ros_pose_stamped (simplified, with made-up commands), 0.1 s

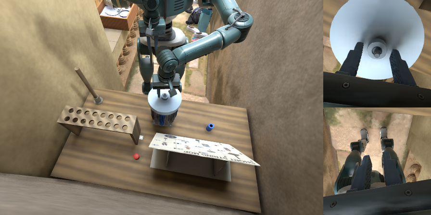R 277 -62 355, -1 0 -100, 14 -99 0, 20. L 490 -5 257, 0 0 -100, 2 -100 0, 46. Base. Camera 885 -40 841, -48 3 -87, 2 100 2
right_pose: {position: {x: 0.2771, y: -0.0616, z: 0.3549}, orientation: {x: -0.998, y: -0.068, z: 0.007, w: 0.000}}
right_gripper: {position: 0.0203}
left_pose: {position: {x: 0.4903, y: -0.0053, z: 0.2567}, orientation: {x: 1.000, y: 0.012, z: -0.001, w: 0.000}}
left_gripper: {position: 0.0460}
base: {forward: 0.0000, left: 0.0000, turn_left: 0.000}

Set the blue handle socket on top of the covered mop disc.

right_pose: {position: {x: 0.2770, y: -0.0616, z: 0.3549}, orientation: {x: -0.998, y: -0.068, z: 0.007, w: 0.000}}
left_pose: {position: {x: 0.4934, y: 0.0039, z: 0.2941}, orientation: {x: 1.000, y: 0.014, z: 0.000, w: 0.000}}
base: {forward: 0.0003, left: 0.0002, turn_left: 0.000}
